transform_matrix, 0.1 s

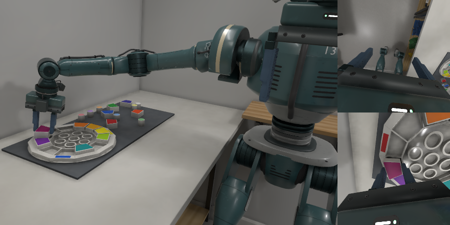R 368 -718 839, 8 -11 -99, -59 80 -14, 41. L 478 51 1126, 0 0 -100, 0 -100 0, 110. Base. Camera 874 62 1215, -82 -48 -32, -52 85 7
right matrix: -0.807 -0.585 0.084 0.368 -0.591 0.799 -0.112 -0.718 -0.001 -0.140 -0.990 0.839; gripper: 0.041
left matrix: 1.000 0.000 0.000 0.478 0.000 -1.000 0.000 0.051 0.000 0.000 -1.000 1.126; gripper: 0.110
base: 0.000 0.000 0.000

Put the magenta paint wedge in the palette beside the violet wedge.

right matrix: -0.806 -0.586 0.084 0.369 -0.592 0.798 -0.112 -0.719 -0.001 -0.139 -0.990 0.835; gripper: 0.031
